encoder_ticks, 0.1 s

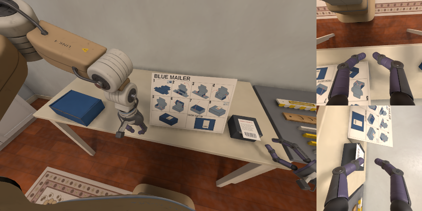R joints 12 75 -68 84 42 38 78, 408 -402 907, 76 64 -11, 14 0 99, 26, tips 0 -21 146, 0 21 147. L joints 111 21 -111 123 -69 4 100, 329 167 932, 7 0 -100, 1 100 0, 16, tips 0 16 146, 0 -16 147. Torso joints 503. Base. Camera 98 15 1377, 66 15 -74, 22 -98 0
2179,2898,1277,3003,2523,2486,2930,26,0,-21,146,0,21,147,3308,2282,780,3443,1265,2089,3181,16,0,16,146,0,-16,147,503,0,0,2048

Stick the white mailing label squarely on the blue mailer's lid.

2188,2856,1278,2959,2511,2499,2914,26,0,-22,146,0,21,147,3308,2281,780,3443,1265,2090,3180,16,0,16,146,0,-16,147,503,0,0,2048
